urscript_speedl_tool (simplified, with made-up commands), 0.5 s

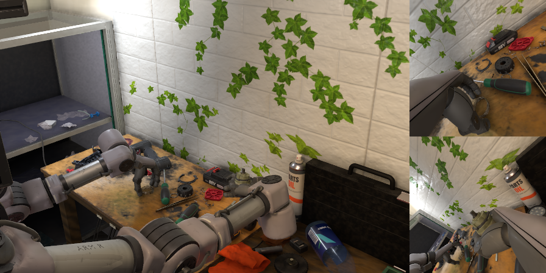R 35 609 982, -84 15 52, 54 15 83, 3, tips 28 65 99, 26 105 125, 5 60 123, -11 54 122, -40 102 103. L -208 746 1207, 0 100 1, -57 0 -82, 52, tips 15 -13 124, 24 -81 125, 5 -80 125, -11 -40 66, -27 -37 60. Base. Camera 1462, -1 43 90, 100 3 0

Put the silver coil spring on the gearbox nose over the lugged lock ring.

right: speedl(in_tool([0.000, 0.000, 0.000, 0.00, 0.00, 0.00]), a=5)
right: rq_move(255)
right: set_thumb([0.000, 0.000, 0.000])
right: set_index([0.000, 0.000, 0.000])
right: set_middle([0.000, 0.000, 0.000])
right: set_ring([0.000, 0.000, 0.000])
right: set_little([0.000, 0.000, 0.000])
left: speedl(in_tool([0.000, 0.000, 0.000, 0.00, 0.00, 0.00]), a=5)
left: rq_move(158)
left: set_thumb([0.000, -0.016, 0.000])
left: set_index([-0.001, 0.018, 0.000])
left: set_middle([0.000, 0.020, 0.000])
left: set_ring([0.000, 0.000, 0.000])
left: set_little([0.000, 0.000, 0.000])
set_base([0.000, 0.000, 0.000])
